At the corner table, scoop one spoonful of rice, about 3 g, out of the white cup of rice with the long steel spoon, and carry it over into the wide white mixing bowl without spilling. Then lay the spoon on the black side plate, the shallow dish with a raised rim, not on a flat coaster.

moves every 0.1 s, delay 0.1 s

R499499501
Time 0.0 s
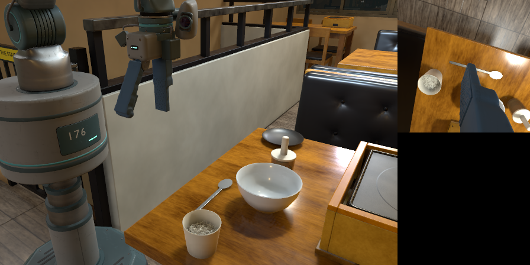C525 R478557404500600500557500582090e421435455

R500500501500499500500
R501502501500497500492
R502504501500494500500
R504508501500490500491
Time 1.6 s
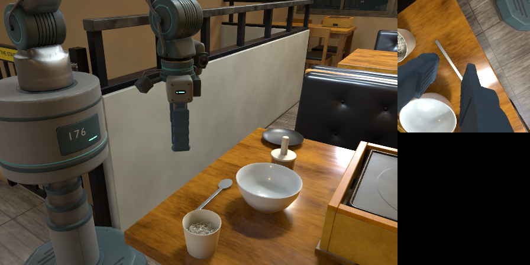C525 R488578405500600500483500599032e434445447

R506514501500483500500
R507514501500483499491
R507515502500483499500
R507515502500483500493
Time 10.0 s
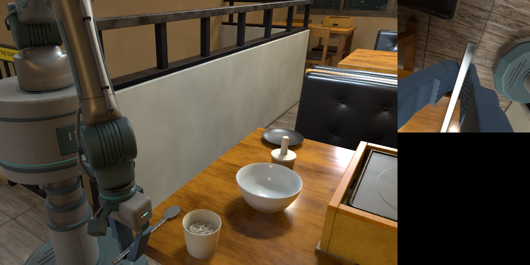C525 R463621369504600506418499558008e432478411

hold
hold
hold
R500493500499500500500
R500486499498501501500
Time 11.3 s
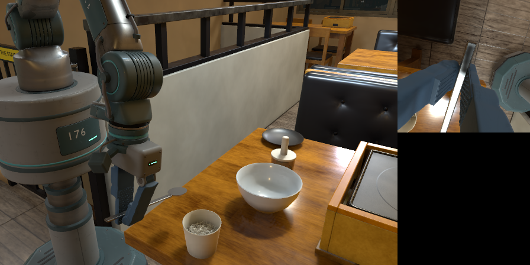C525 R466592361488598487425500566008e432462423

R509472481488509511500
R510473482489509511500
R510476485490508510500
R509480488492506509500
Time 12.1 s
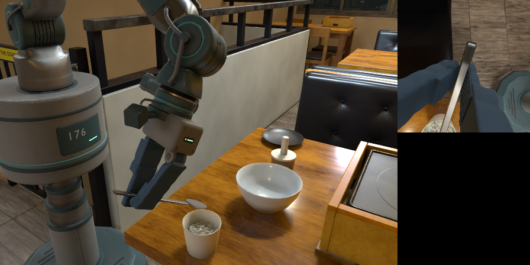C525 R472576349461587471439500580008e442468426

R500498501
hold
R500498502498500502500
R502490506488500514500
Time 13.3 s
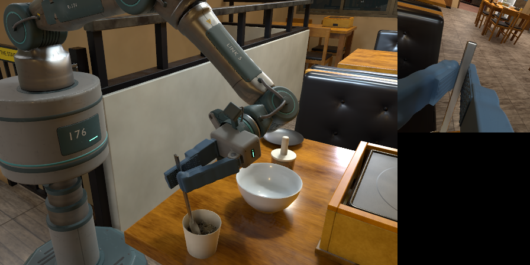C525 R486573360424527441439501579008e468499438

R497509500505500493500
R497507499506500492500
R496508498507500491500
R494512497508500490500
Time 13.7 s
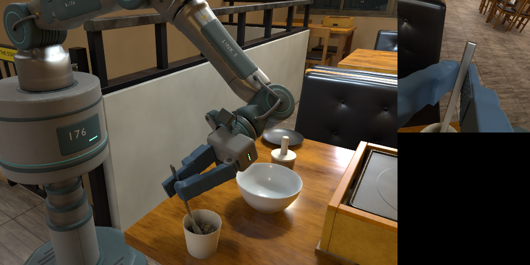C525 R484578359428541444439501579008e466495436

R495513497508500490500
R496511498506500492500
R497507499504500494500
hold
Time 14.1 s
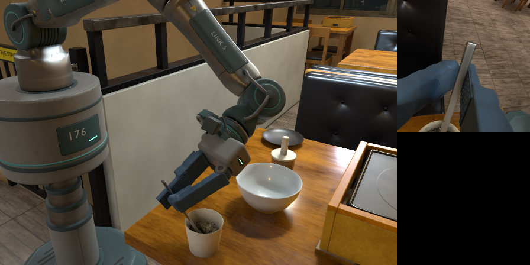C525 R483583358433554448439501579008e463490434

R499500500501500499500
hold
hold
R499498501
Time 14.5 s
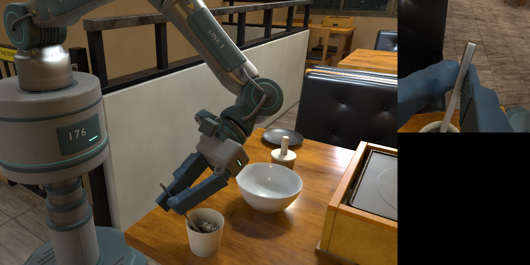C525 R483583358434555449439501579008e463490434

hold
hold
R499498500
hold
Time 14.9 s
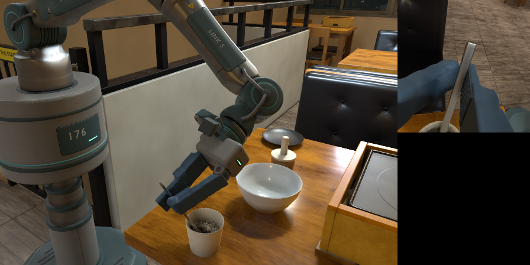C525 R483583358434555449439501579008e463490434

hold
hold
hold
hold
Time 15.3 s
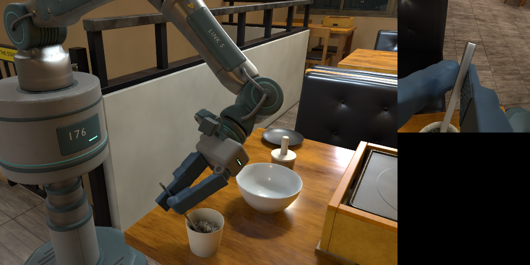C525 R483583358434555449439501579008e463490434

R499499501
hold
hold
hold
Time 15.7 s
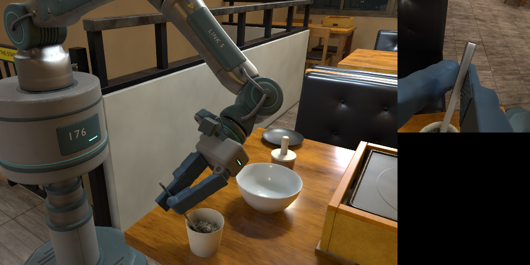C525 R483583358434555449439501579008e463490434

hold
hold
hold
hold
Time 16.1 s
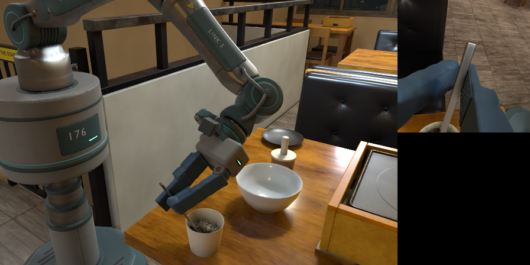C525 R483583358434555449439501579008e463490434

hold
hold
hold
hold
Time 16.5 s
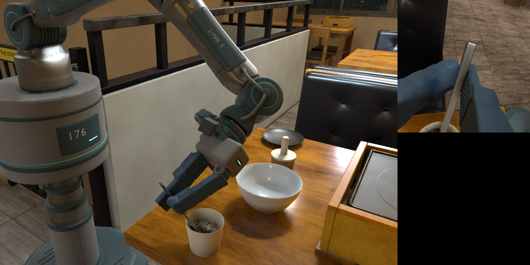C525 R483583358434555449439501579008e463490434

hold
hold
hold
hold
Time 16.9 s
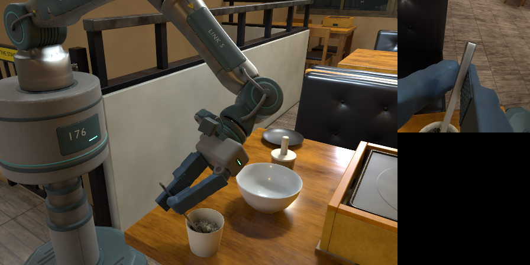C525 R483583358434555449439501579008e463490434

hold
hold
hold
R491510496512500483500
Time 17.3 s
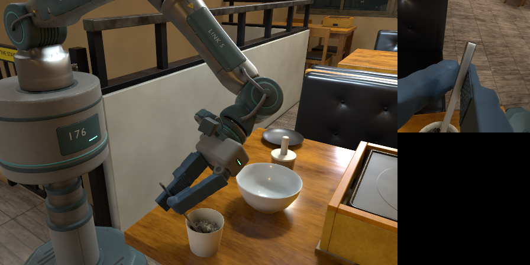C525 R483583358434555449439501579008e463490434

R486523493524500467500
R482528491530501460500
R487532492531501460500
R493529494528501463500
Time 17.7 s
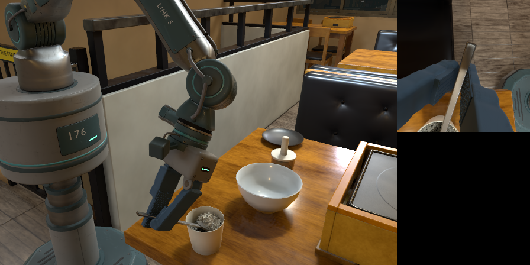C525 R477593355467591474440501580008e449476426

R498525497524501467500
R501517498517500475500
R501508498510500484500
R500502500505500493500
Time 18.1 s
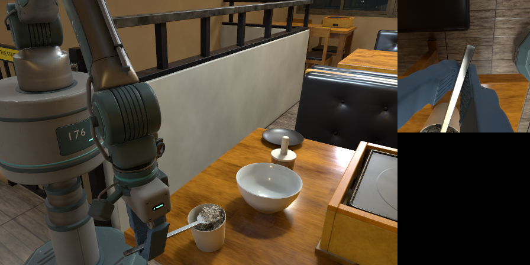C525 R476604353509599505440501580008e432477411

hold
R500499501500500499500
hold
R499498501
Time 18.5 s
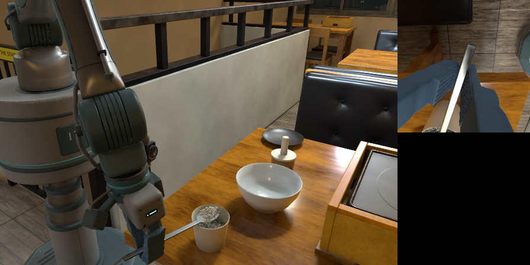C525 R476604353512599507440502580008e431478410

hold
hold
hold
hold
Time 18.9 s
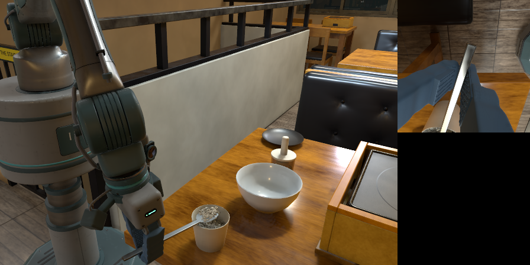C525 R476604353512599507440502580008e431477410

hold
hold
R500497502
R501495502
R502494503501500499500
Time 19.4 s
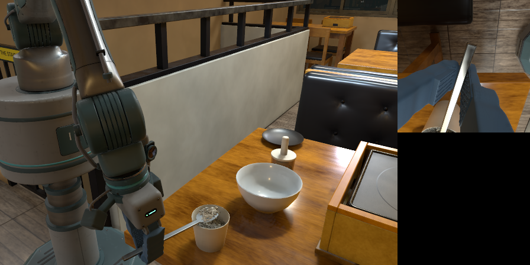C525 R476604353512599507440502580008e431477410

R503493504501500498500
R504490505501500498500
R507488508502500498500
R510487511502500498500
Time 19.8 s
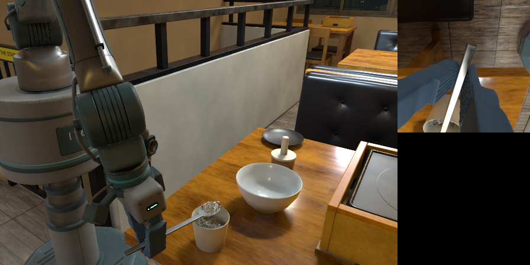C525 R478600354514599508440502580008e431475412

R513488513502500498500
R516489515501500498500
R518492518501500498500
R521493521
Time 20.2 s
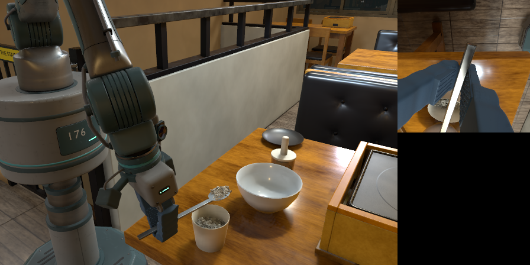C525 R483597359516598510441501580008e432473414

R523494523
R525496524
R526498525
R525497524499500501500
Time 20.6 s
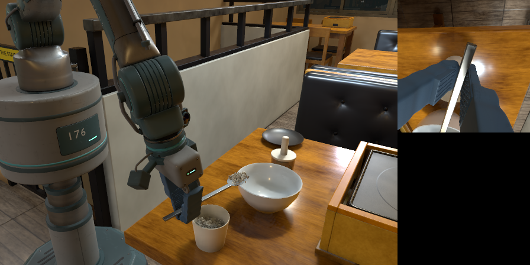C525 R495595369517598511441501580008e439471421

R522497522499500502500
R519497519498500503500
R517496515496499504500
R514495511495499505500
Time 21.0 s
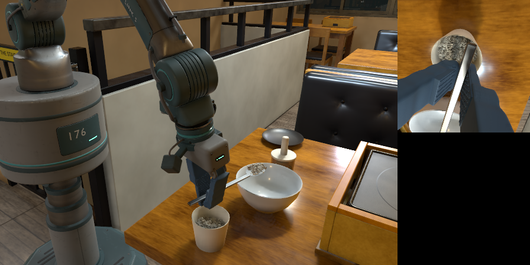C525 R504594378513599508441501580008e445470426

R509495510494500507500
R505495507493500509500
R504495506492500510500
R503496504492500510500
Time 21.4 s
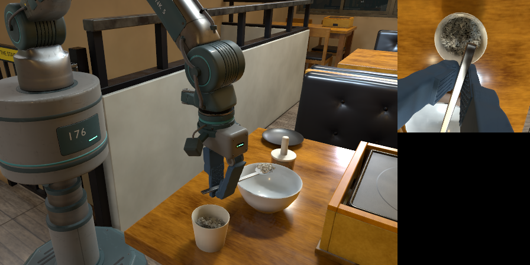C525 R508592381501600499440502580008e450471432

R502497503492500510500
R502495503492500511500
R503493504491500511500
R504492504491500511500
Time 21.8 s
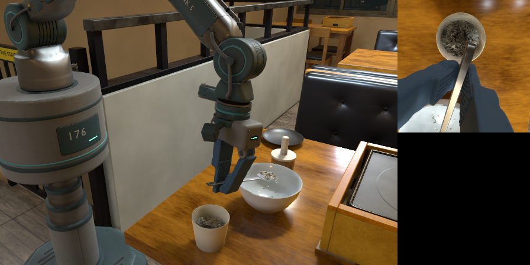C525 R510591382486598487440502580008e456474437

R504492504491499510500
R504491503492499510500
R504489504492500510500
R504490505493500509500
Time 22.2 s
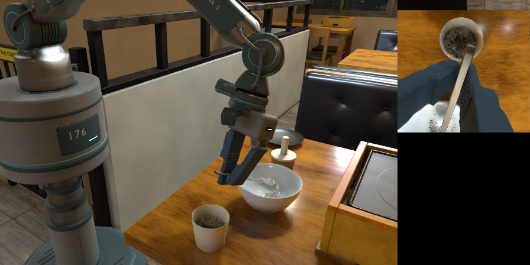C525 R512588384473593476439502579008e461477441

R504491505494500508500
R503492504495500507500
R502493502496500505500
R500495502497500503500
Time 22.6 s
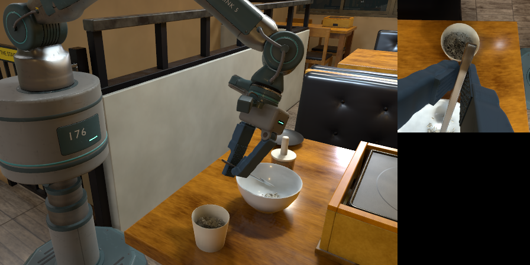C525 R514584386460586468439502579008e466483445

hold
R498496499501500499500
R496493498503500497500
R495487500504500495500
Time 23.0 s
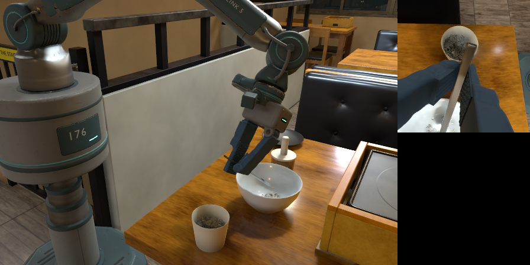C525 R514584386459585466439502579008e466483446

R494484502506500492500
R498480511507500491500
R503479521508500491500
R509481533507500491500
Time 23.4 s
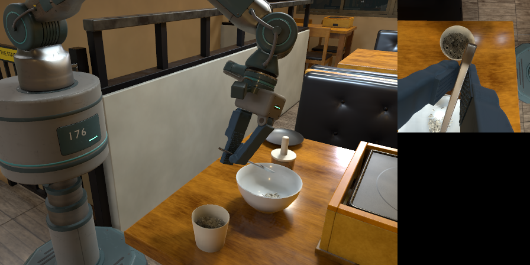C525 R513576389470592474439502579008e459470446

R513485542507501492500
R516489546506501493500
R517495546506500493500
R517501547506500493500
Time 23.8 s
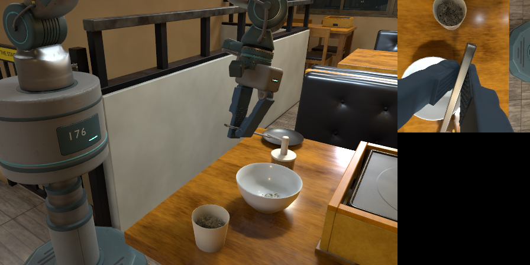C525 R520571406481597483440502580008e457462454

R517506547506500493500
R517509547506500493500
R517510547506500493500
R518511547506500492500
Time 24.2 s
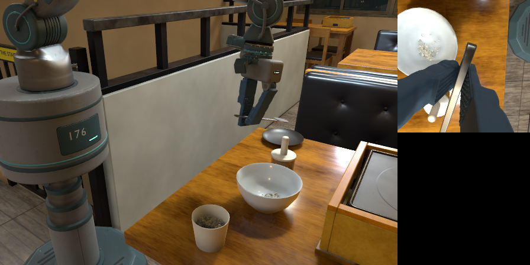C525 R528574427490599490440502580008e458460462

R518511547506500492500
R517513545506500493500
R516514542505500494500
R514518538504500496500
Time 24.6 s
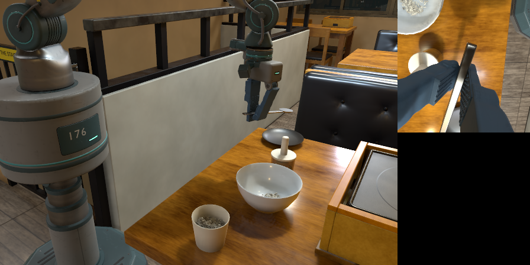C525 R536580447501600498440502580008e461461469

R512523533503500497500
R510528527
R509531523
R508531522
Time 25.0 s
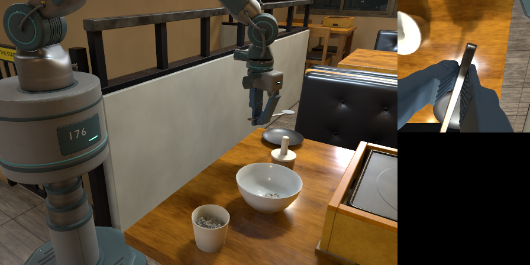C525 R542591460503600501440501580008e467468473

R507530521
R506527518
R505523516
R503516511
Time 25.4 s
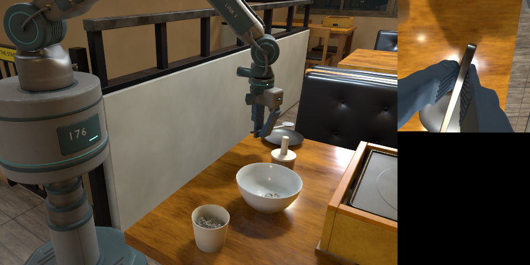C525 R546605469503600501440501580008e473477477

R502509507
hold
R499500501500500499500
hold
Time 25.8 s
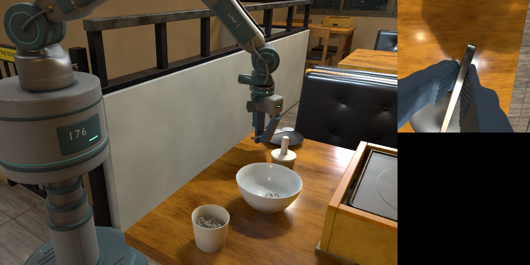C525 R547609472504600501440501580008e474479478

hold
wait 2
R499499499
R499499498
hold
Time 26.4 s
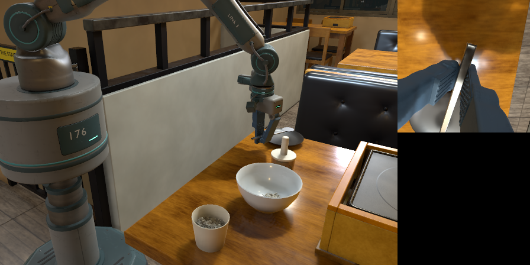C525 R547609472504600501440502580008e474480478

hold
hold
R500502502499500499500
R501507504499500498500
R501511506499501498500
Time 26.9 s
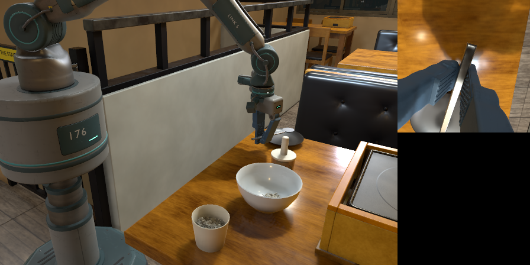C525 R547609472505600501440502580008e474480479

R500512506500501498500
R500509504
R499505501
hold
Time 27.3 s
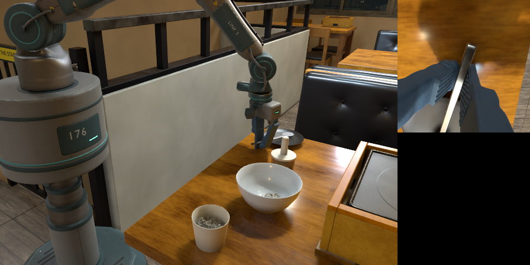C525 R548615474507600500441504580008e476483480

hold
R498499499500500500510
R499499499500500500507
hold
